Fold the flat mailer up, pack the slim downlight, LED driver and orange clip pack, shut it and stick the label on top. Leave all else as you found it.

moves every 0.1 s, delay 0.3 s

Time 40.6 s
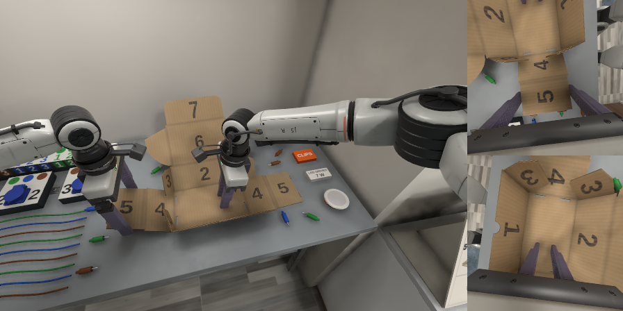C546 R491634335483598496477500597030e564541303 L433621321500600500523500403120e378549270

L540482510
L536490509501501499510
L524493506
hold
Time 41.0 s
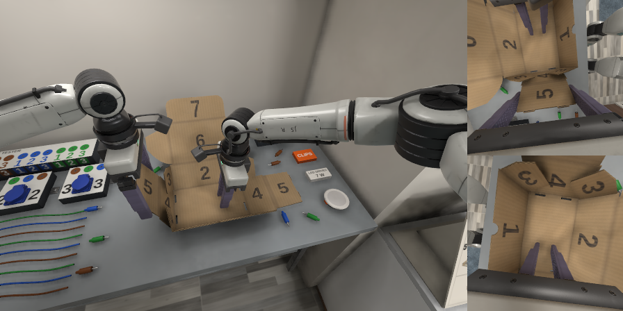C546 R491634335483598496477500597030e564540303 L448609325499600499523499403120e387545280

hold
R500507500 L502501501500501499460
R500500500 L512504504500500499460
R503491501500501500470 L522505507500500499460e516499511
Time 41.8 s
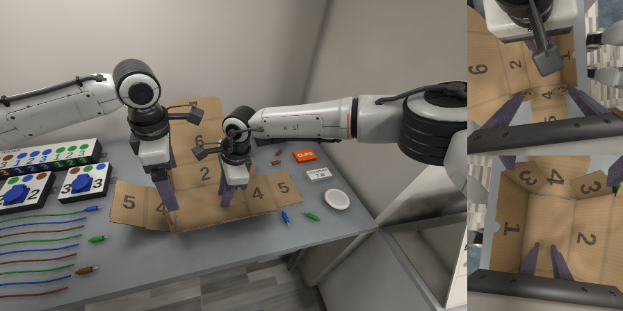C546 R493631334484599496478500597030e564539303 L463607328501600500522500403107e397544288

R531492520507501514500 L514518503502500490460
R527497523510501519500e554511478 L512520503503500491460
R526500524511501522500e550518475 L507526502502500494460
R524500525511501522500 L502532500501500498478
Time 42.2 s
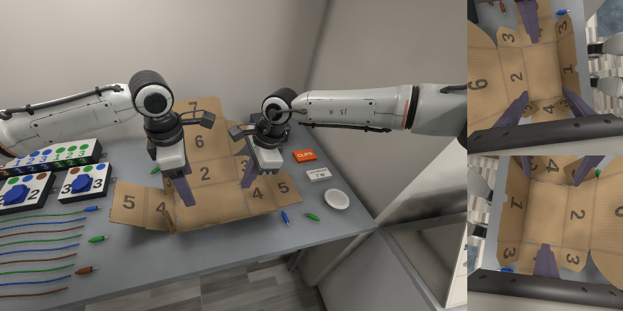C546 R509623342474597500478494597000e581536300 L471613330510600502522499403085e401548290

R521501527509502519500 L500535500
R517502531508502516500 L500534500500500500500
R506505538506501510500 L500529500
R495507544 L500522501
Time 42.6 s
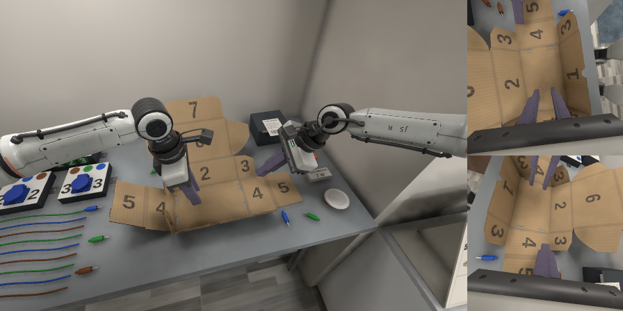C546 R520623352446583515485473595000e602543290 L474624331517599504522500403030e399554287

R484507542 L500512500
R477507534500500500500 L499509500
R466508516
R460506500
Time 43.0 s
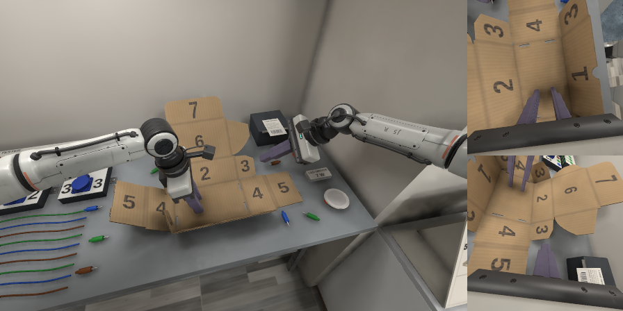C546 R521625370436574521491465593000e599554290 L474634331517598504522500403030e401560287

R472503496
R489500499
R499500501
hold
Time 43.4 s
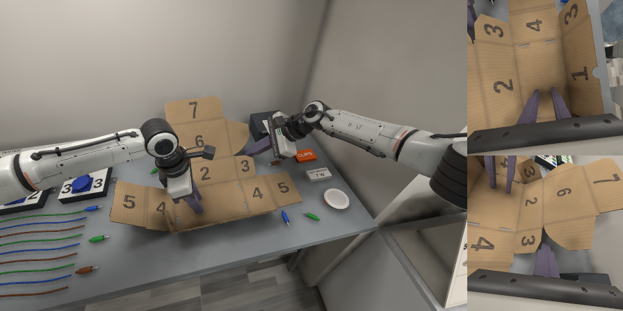C546 R509627375436574521491465593000e584557296 L474634331517599504522500403030e401560287

hold
hold
R500502501
R500502502
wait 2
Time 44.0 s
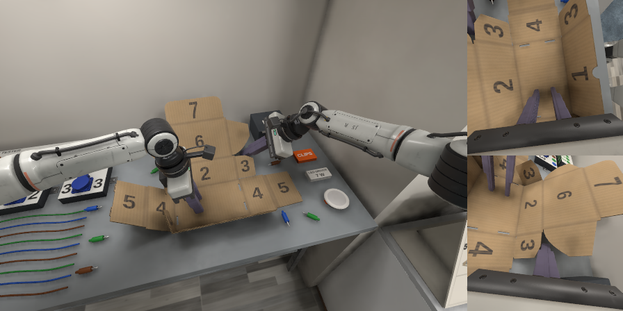C546 R506627374436574521491465593000e583557297 L474634331517599504522500403030e401560287

hold
R516501482499500498500
R529501463499500496500
R524504448498499494500e547476483
R504507443497499492500e529475489
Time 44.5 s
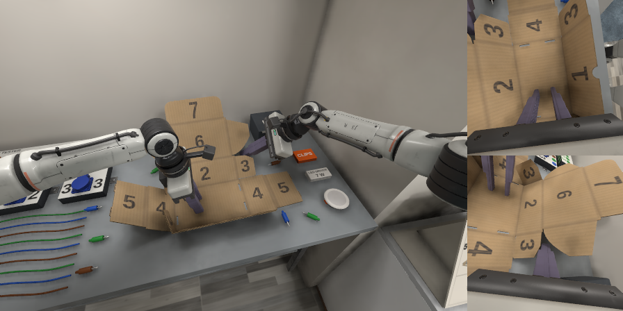C546 R506627375436574521491465593000e583557297 L474634331517599504522500403030e401560287

R486503453497500492500e509476499
R477502466497500492500e491478509
R473502481497499493500e478483515
R471501494497499494500e470490517
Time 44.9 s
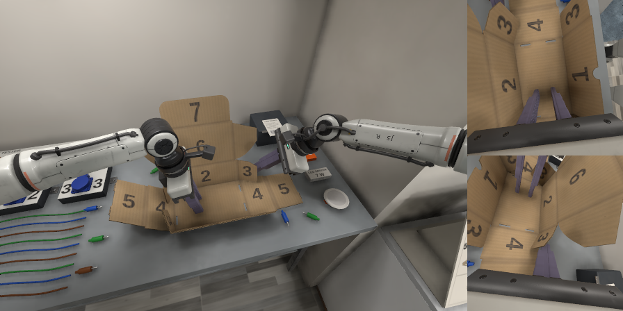C546 R514627356443579521488467594000e601548290 L474634331516599504522500402030e401560287

R470500508498500495500e466497516
R473500513498500496500
R496497501499500498500
R522494483
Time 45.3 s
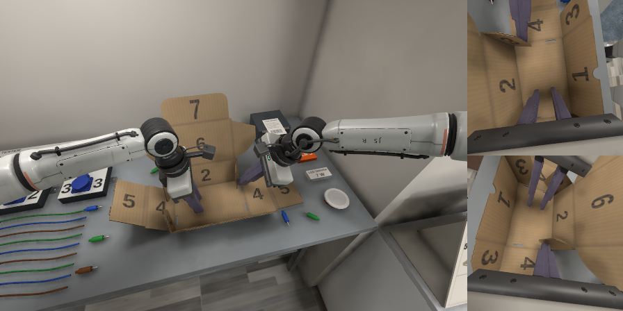C546 R503627347451585518485471595000e593540296 L474634331517599504522500402030e401560287

R539492477499500500500
R542491479496499499500
R543491483495499499500
R542492484494499499500
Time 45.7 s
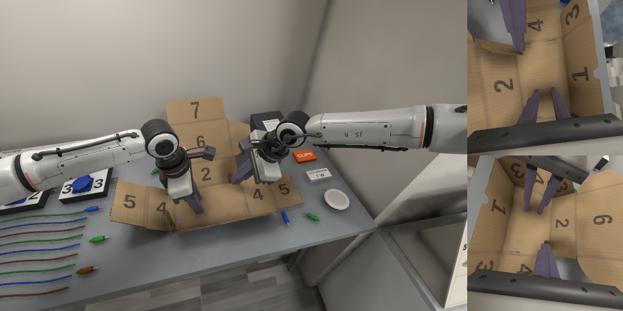C546 R502626346455588517484473595000e591539297 L474634331517598504522500402030e401560287

R540493481494498499500
R534495476495498499500e526493477 Le500504499
R525498467
R517502460499500499500
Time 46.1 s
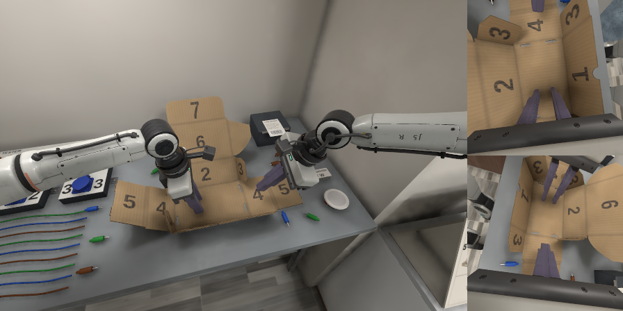C546 R520622337456589512483479596000e606536288 L474634331517599504522500402030e401560287

R507505461
R496508467
R480514477
R469517489
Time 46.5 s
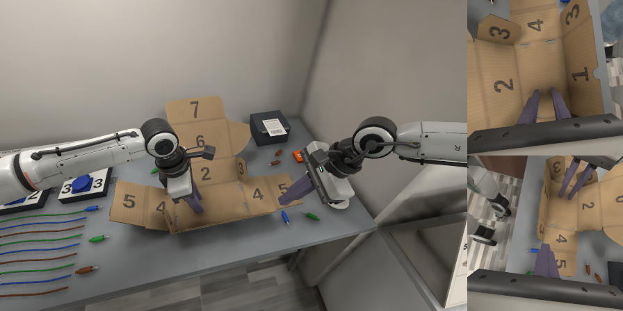C546 R532620323457590508481483597000e618533277 L474634331517599504522500402030e401560287

R480512510e481503521
R496504529e488500513
R495501538e484501515
R484501538
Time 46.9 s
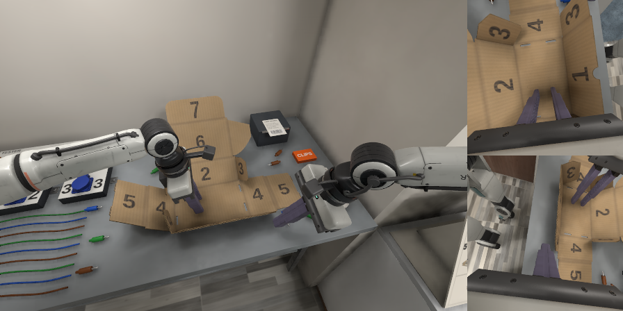C546 R525626312457590508481483597000e616535279 L474634331517599504522500402030e401560287

R473500531
R467500519
R469501507
R473501499
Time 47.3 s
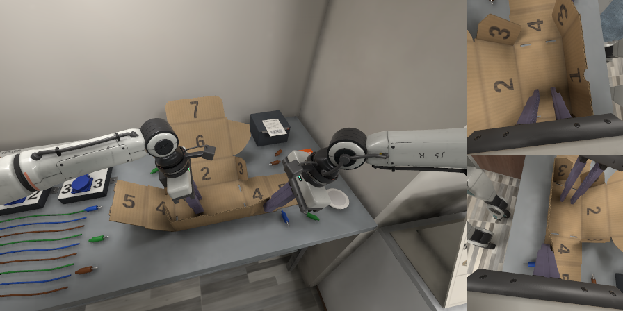C546 R522627324457590507481483597000e608536286 L474634331516599504522500402030e401560287

R476501488
R479499484
R494496503499500499500e494494504
R511492526498500497540
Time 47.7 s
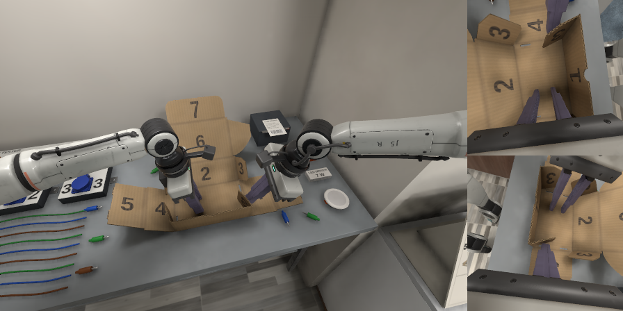C546 R509626330457590507481484597000e598537293 L474634331517599504522500402030e401560287

R524486532497500491540
R528483526495499486540
R531482521494499482540
R534486517495500481540
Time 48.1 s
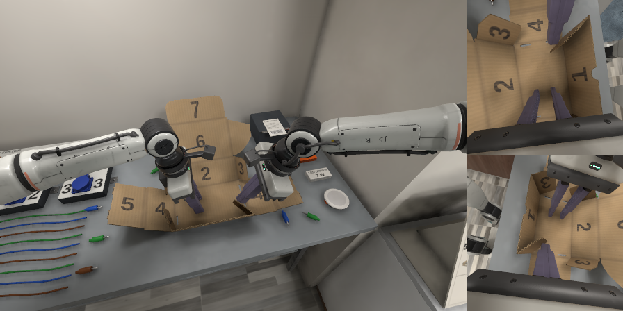C546 R504625329458591507481484597000e595535295 L474634331517599504522500402030e401560287

R537497514497500484540
R539509512499500487540
R540518511501500490540
R537519510502500491540e503501499
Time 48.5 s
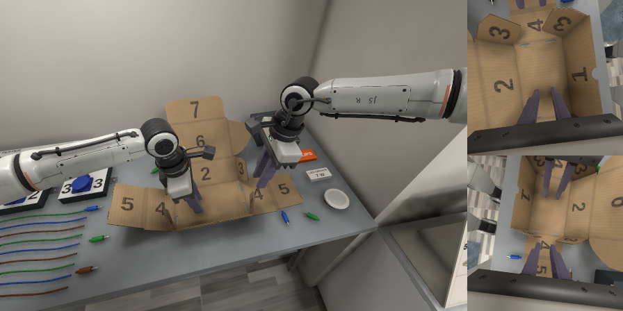C546 R518617340482598499478497598036e588528298 L474634331517599504522500402030e401560287

R523513506501500494534
R507504503
hold
hold
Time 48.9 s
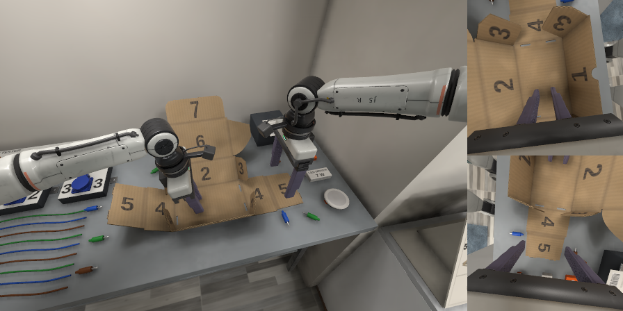C546 R535622345498600499478500598114e588528298 L474634331517599504522500402030e401560287

R499519499
R499536498500501500500
R500534499
R500520501
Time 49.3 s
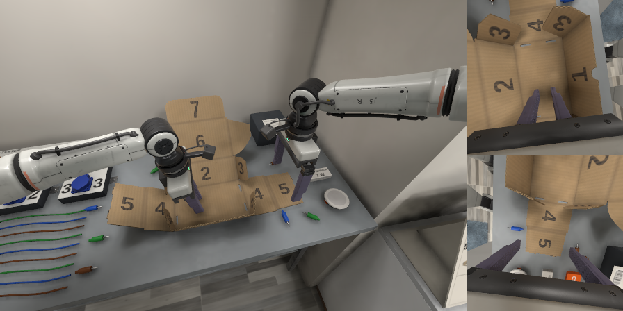C546 R537623345500600500478500598128e588528298 L474634331517599504522500402030e401560287

R500509501
R500505501500500500473
hold
hold
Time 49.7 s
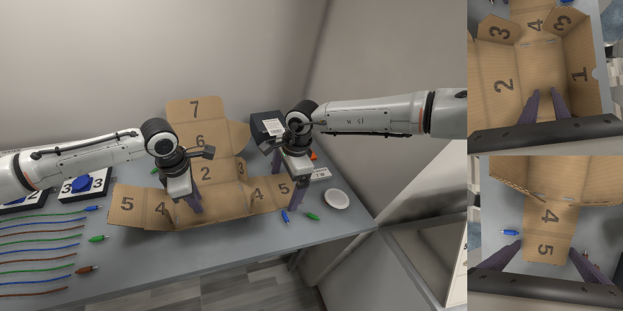C546 R537635345500600500479500598128e586535299 L474634331517599504522500402030e401560287

hold
hold
hold
hold
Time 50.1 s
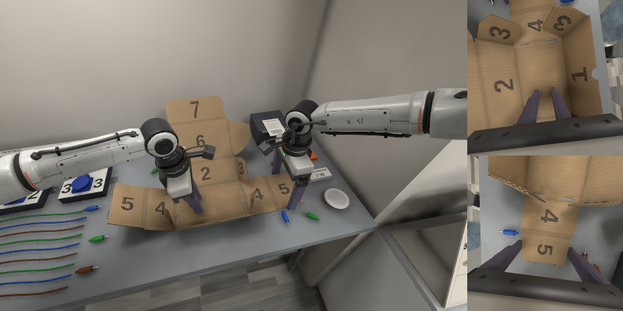C546 R537635345500600500479500598119e586535299 L474634331517599504522500402030e401560287

hold
R499494500
R497482499
R491467498
R484458497
R474456495
R467460493e485477502
R461468492e478481504
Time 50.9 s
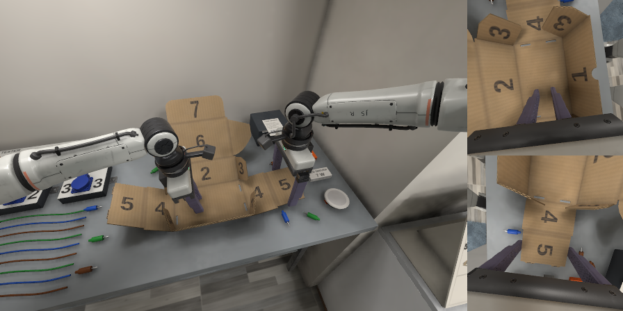C546 R536627345501600500479500598119e586530298 L474634331517599504522500402030e401559287

R460475492e476486504
R460483492
R464489493500500501510
R477495496
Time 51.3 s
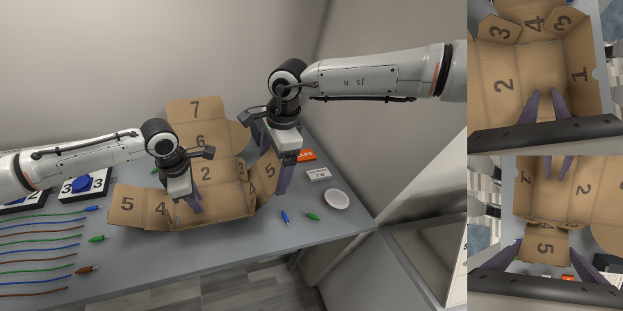C546 R525612342501600500479500598120e580521299 L474634331517599504522500402030e401560287

R490497499
hold
R501501502499500502500
R501504507496500506500
